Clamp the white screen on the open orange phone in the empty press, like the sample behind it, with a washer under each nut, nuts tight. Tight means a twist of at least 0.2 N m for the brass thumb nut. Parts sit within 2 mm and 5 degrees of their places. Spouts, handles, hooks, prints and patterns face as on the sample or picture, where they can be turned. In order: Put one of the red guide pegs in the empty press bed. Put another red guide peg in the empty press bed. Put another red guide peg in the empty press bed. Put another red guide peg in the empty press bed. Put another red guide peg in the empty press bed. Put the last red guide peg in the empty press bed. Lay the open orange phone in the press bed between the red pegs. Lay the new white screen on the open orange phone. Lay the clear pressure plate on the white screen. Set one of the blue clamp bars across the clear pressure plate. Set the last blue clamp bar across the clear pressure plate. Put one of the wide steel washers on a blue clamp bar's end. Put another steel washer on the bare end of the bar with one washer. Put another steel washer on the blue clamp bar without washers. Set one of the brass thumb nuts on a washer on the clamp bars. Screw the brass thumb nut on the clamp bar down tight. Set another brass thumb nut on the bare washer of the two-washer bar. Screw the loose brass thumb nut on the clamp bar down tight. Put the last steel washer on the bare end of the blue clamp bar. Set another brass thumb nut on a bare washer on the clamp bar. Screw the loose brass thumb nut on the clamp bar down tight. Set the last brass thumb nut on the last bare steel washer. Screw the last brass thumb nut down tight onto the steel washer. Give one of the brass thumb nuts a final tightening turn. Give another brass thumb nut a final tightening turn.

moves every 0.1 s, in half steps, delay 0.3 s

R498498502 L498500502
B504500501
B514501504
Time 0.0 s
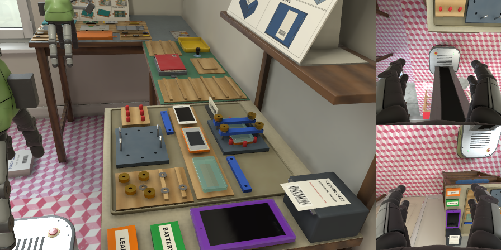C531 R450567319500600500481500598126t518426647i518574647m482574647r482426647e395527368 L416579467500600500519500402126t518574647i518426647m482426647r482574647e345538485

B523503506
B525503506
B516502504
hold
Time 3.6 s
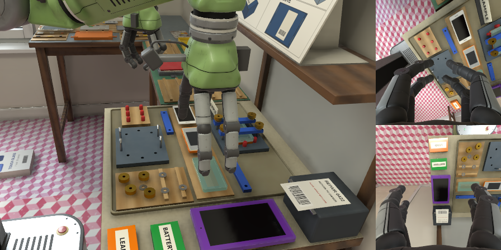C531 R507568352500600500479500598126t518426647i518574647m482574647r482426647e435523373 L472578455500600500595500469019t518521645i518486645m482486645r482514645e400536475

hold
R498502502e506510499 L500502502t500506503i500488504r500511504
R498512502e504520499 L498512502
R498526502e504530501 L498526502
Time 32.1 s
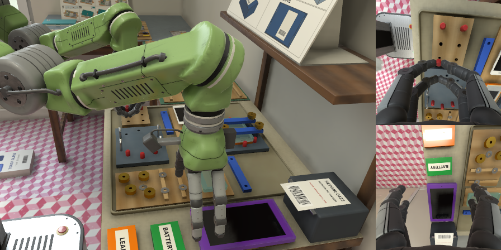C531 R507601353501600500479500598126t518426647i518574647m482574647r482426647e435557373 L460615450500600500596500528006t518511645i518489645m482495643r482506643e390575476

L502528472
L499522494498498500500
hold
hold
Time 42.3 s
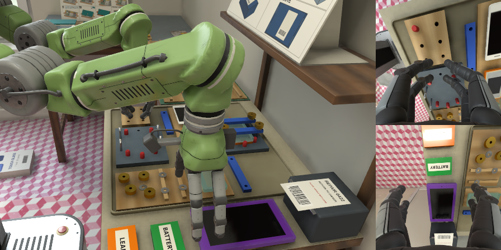C531 R507601353500600500479500598126t518426647i518574647m482574647r482426647e435558373 L466615456501600500600499496021t519518646i518481647m482482647r482518646e395572475

L477522533
L490518515
L495508505
hold
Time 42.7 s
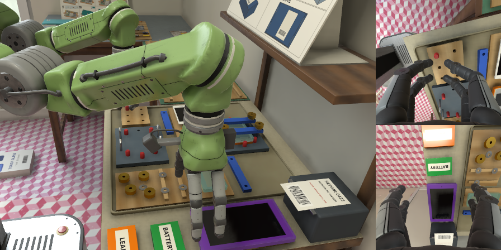C531 R507601353500600500479500598126t518426647i518574647m482574647r482426647e435558373 L456618469501600499600499497021t519519646i518481647m482482647r482518646e382575482

hold
L498506502
L498512502502502500500t500498500i500503500m500503500r500498500
L498514502t500499500i500503499m500503499r500498499
L498514502t500493497i500511496m500511496r500490496
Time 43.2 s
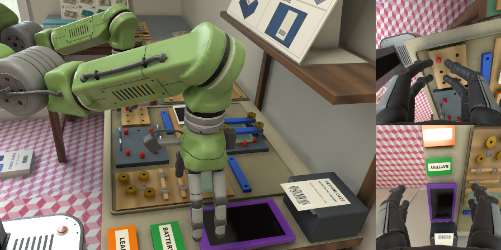C531 R507601352500600500479500598126t518426647i518574647m482574647r482426647e435558373 L456619469500600500600500497021t519519646i518481647m482482647r482518646e382576482

L498508502t500497500i500503500m500502500r500497500
Lt500495499i500507498m500507498r500494498
Lt500491497i500513494m500512495r500488495
Lt500486494i500521490m500520490r500481491
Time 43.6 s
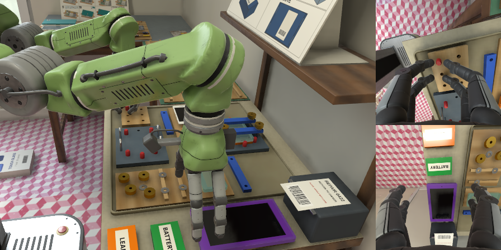C531 R507601353500600500479500598126t518426647i518574647m482574647r482426647e435558373 L456622470500600501600500496014t519516646i518486646m482486645r482515645e382577482

Li500518491m500515492
Lt500485493i500519491m500515493r500485493
hold
hold
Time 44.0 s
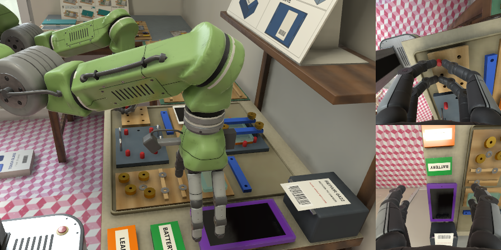C531 R507601352501600500479500598126t518426647i518574647m482574647r482426647e435558373 L456622470500600501600500496006t519513645i518490644m482495642r482506642e381577482

L498476500
L501458494
L509464475500496500500
L521486452500490500500
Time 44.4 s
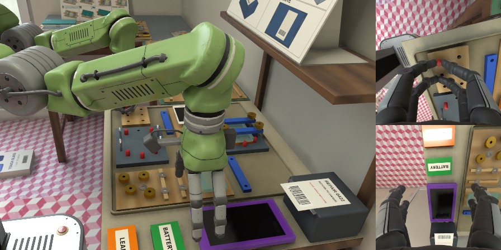C531 R507601352500600500479500598126t518426647i518574647m482574647r482426647e435558373 L456622470500600501600500496006t519512645i518490644m482495643r482506643e381577482

L534500428498484500500
L542506411498480500500
L543510405498480498500
L540510411500482498500
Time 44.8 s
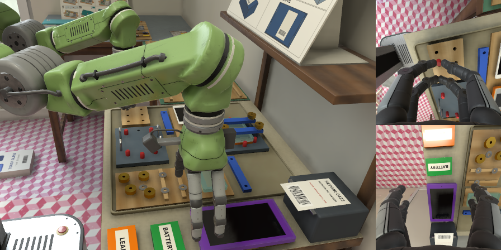C531 R507601353501600500479500598126t518426647i518574647m482574647r482426647e435558373 L458616464500600501600500499006t519512645i518490645m482495643r482506643e385574480

L527510433498486498500
L516510460498490498500
L504508484
L500502498
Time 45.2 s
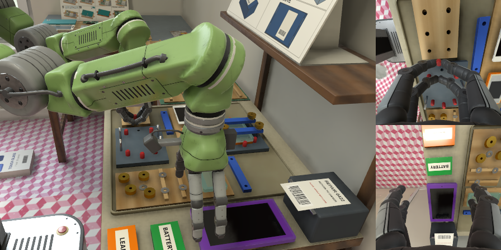C531 R507601352500600500479500598126t518426647i518574647m482574647r482426647e435558373 L467618446500600501599500512006t519511645i518489645m482495643r482506643e397574472

hold
hold
L500502502
L500504502
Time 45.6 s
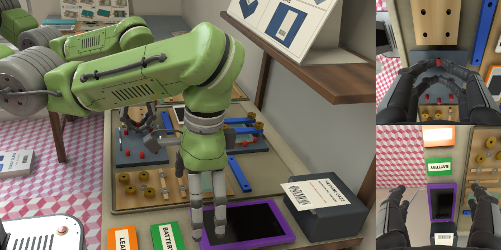C531 R507601353501600500479500598126t518426647i518574647m482574647r482426647e435558373 L469620440500600501599499517006t519511645i518489645m482495643r482506643e400575470

L500506502
L498510502
L496514501t500487494i500521490
L496516501
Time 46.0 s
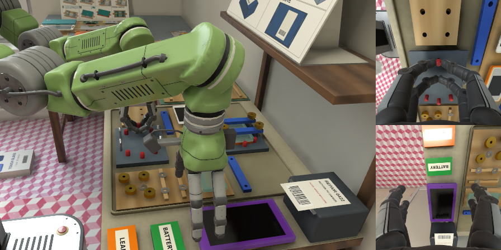C531 R507601352500600500479500598126t518426647i518574647m482574647r482426647e435558373 L470620440500600500599499517006t519511645i518489645m482495643r482506643e400575470

L496514501
L496510501
hold
L496506501
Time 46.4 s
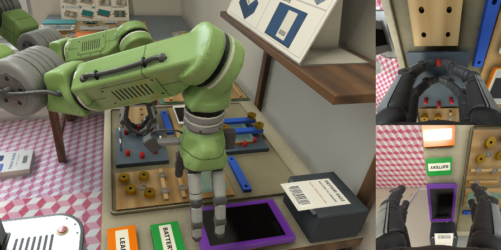C531 R507601353501600500479500598126t518426647i518574647m482574647r482426647e435558373 L469623441501600500599499517006t519511645i518489645m482495643r482506643e399576470

hold
hold
L496504501t500493498i500511496m500508497r500493497
L496500501t500501500i500501500m500501500r500499500
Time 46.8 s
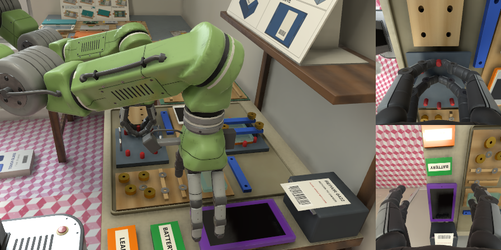C531 R507601352501600500479500598126t518426647i518574647m482574647r482426647e435558373 L469623440501600501599499517006t519511645i518490645m482495643r482506643e399576470

L496496501i500499500m500499500r500501500
L496494501t500501500i500498500m500499500r500501500
Lt500501499m500498499r500502499
Li500498500
Lt500501500
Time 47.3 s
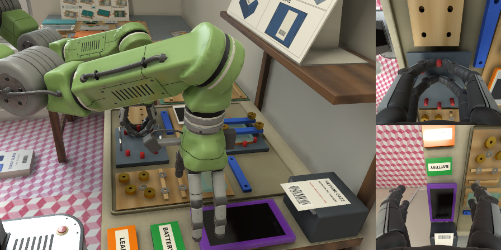C531 R507601352500600500479500598126t518426647i518574647m482574647r482426647e435558373 L469623440501600501599499517009t519514645i518489645m482494644r482507643e399576470

L498498502t500501500m500499500r500501500
R497498504t500502500i500498500m500498500r500502500 L499496504
R498500512t500505501i500493502m500493502r500507502 L498480514
R498504528t500501500i500499500m500499500r500501500 L496466528i500498501m500495502r500504502
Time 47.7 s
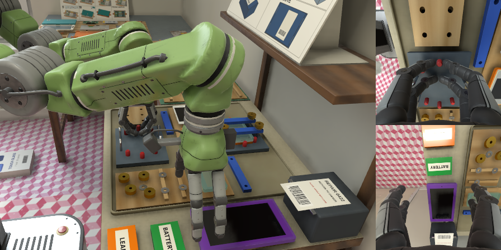C531 R507601352501600500479500598126t518426647i518574647m482574647r482426647e435558373 L469623440501600500599499517013t519516645i518486645m482492643r482509642e399576470

R498510558 L494462558t500501501i500497501m500492503r500506503
R500516589 L494468586t500502501i500496501m500492503r500507503
R500518605 L494470604m500494502r500505502
R499522609e496516544 L493472608t500501501r500504501
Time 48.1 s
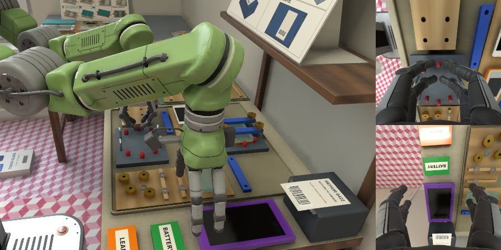C531 R507602356500600500479500598125t518429647i518570648m482570648r482430648e435558374 L469618444501600500599499517014t519516645i518485646m482490644r482511644e399575471

R502522607e496512542 L493472608e493488519
R502524607 L494472606
R502524607 L494474606m500499500
R502520607 L493472608
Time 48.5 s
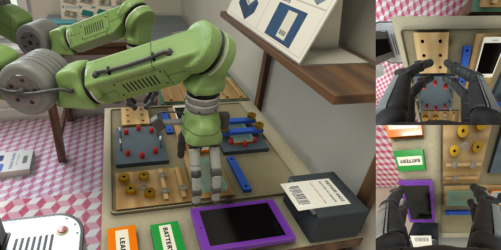C531 R508606377500600500479500598126t518428647i518572647m482572647r482428647e433562383 L468612465501600500599499517019t519518646i518482646m482483646r482517646e395572478

R500520607 L493472608t500501500
R499520609 L494472606
R502522607500500500500 L494472604
R502522605 L493474596
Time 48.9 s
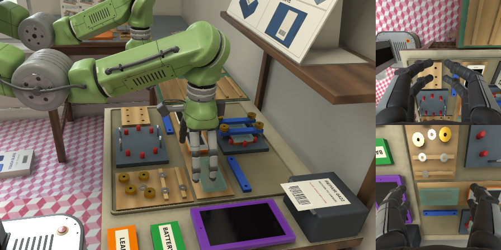C531 R509612402500600500480500598126t518428647i518572647m482572647r482428647e433566394 L467606490501600500599499517020t519518647i518482646m482482646r482518646e393568486

R502522603e509504525 L494480572e503462521
R499522597e516498543 L496488542
R499520570e514498532 L496494518
R498518542e509500519
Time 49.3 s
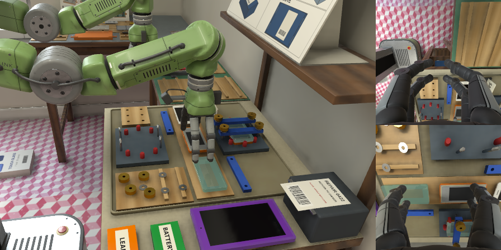C531 R509616421500600499480501598126t518428647i518572647m482572647r482428647e435566401 L466601508501600500599500517020t519519647i518482646m482482646r482518646e394564491

R500508516
hold
hold
hold
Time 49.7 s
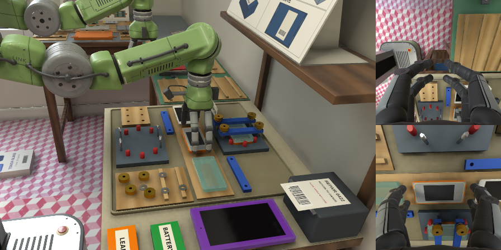C531 R509620435500600499480501598126t518428647i518572647m482572647r482428647e437566408 L466600512501600500599499517020t519519647i518482646m482482646r482518646e394561493

hold
hold
L500498498
R496498497 L501498496
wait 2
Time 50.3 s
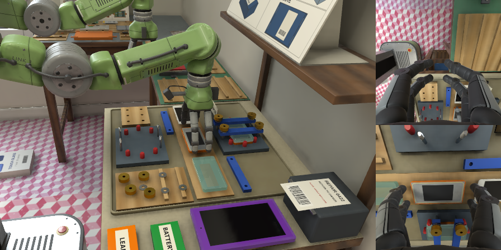C531 R509620435500600500480500598126t518428647i518572647m482572647r482428647e437566408 L466601511501600500599499517020t519519647i518482646m482482646r482518646e394561492

hold
R498504500
R498510500t500502500i500498500m500498500r500502500
R498512500t500505500i500496500m500496500r500504500
R500510498502500500500i500496500m500496500r500504500
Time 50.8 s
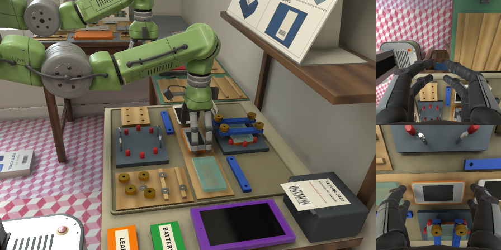C531 R509620435500600500480500598126t518428647i518572647m482572647r482428647e437567408 L466600511501600500599499517020t519519647i518482646m482482646r482518646e394561492

Rt500504500i500496500m500496500r500504500
R498502498t500502501i500495501m500495501r500505501
Rt500499500i500499500m500499500r500501500
Rt500503500i500501500m500501500r500499500
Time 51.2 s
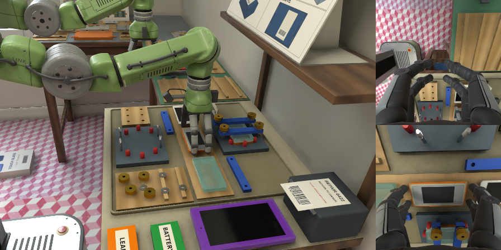C531 R509622435500600500480500598120t518432647i518568647m482568647r482432647e437567408 L466600511501600500599499517020t519519647i518482646m482482646r482518646e394561492

hold
Rt500504500
R498498500t500503501i500492502m500492502r500507502
Rt500509502i500482503m500483503r500517503
Rt500514502i500474503m500475503r500524503
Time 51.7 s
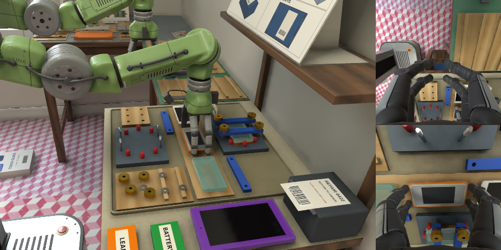C531 R509623434500600500480500598116t518435647i518567647m482567647r482433647e437567407 L466600511501600500599499517020t519519647i518482646m482482646r482518646e394561492

Ri500477503m500478503
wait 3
R486478498t500515503
R471458494
R443446490
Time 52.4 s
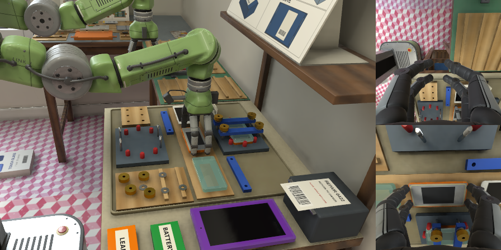C531 R509623435500600500480500598113t518436647i518564648m482564648r482436648e437567408 L466600511501600500599499517020t519519647i518482646m482482646r482518646e394561492

R417448487
R401452487
R397460486 L496498499500500500500
R397482484
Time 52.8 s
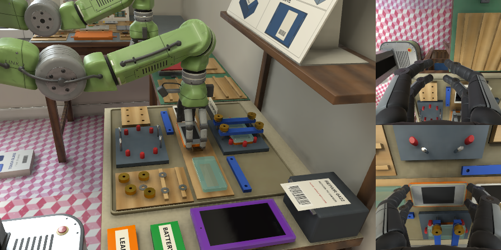C531 R502615433500600501480500598113t518436648i518564648m482564648r482436648e429569405 L466601511500600500599500517020t519519647i518482646m482482646r482518646e394560492

R401504485
R421530487e431516474
R446544493e448518481
R470542496e469516488
